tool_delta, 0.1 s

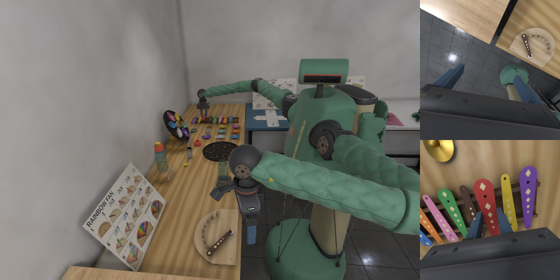R -115 873 2099, 0 100 0, -99 0 14, 30. L 66 551 509, 0 100 0, -9 0 100, 110. Base. Camera 934, -3 47 88, 100 7 0

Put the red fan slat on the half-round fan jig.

R508499487500499497497 L500500500500500500500 B500500500
